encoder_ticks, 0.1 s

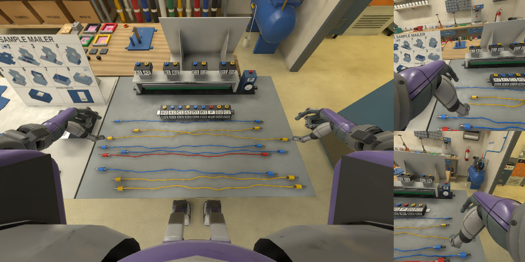R joints -38 52 41 134 57 -41 45, 333 -341 166, 20 42 -88, 94 -33 6, 43, tips 15 6 122, 15 84 119, 6 44 74, -10 40 66. L joints -37 53 39 135 52 -42 51, 336 333 166, 21 -42 -89, -94 -35 -6, 43, tips 15 -6 122, 15 -84 119, 6 -44 74, -10 -41 66. Torso joints 488. Base. Head 0 63. Camera 118 0 560, 45 0 -89, 0 -100 0
1613,2639,2515,3571,2693,1576,2555,43,15,6,122,15,84,119,6,44,74,-10,40,66,1622,2648,2493,3590,2635,1565,2623,43,15,-6,122,15,-84,119,6,-44,74,-10,-41,66,488,0,0,2048,2049,2765

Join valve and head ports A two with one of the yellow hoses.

1591,2639,2524,3594,2614,1533,2536,29,16,17,106,17,73,107,6,43,75,-10,40,66,1633,2674,2470,3607,2547,1502,2635,28,16,-17,106,16,-74,108,6,-43,74,-10,-41,66,488,0,0,2048,2050,2763
